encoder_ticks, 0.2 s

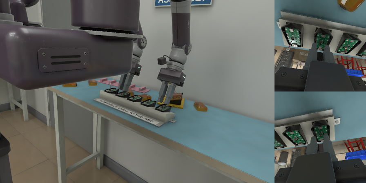R joints -6 51 31 70 3 52 3, 415 -142 70, -40 0 -92, 0 -100 0, 18. L joints -15 62 9 83 8 48 8, 413 71 71, -39 0 -92, 0 -100 0, 18. Torso joints 786. Base. Camera -181 -448 302, 77 57 -30, 61 -79 8
1980,2627,2397,2847,2086,2636,2087,18,1877,2750,2145,2998,2139,2600,2144,18,786,0,0,2048

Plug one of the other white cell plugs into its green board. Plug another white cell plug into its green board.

1978,2599,2355,2942,2080,2541,2092,18,1872,2677,2203,3021,2125,2521,2158,18,786,0,0,2048
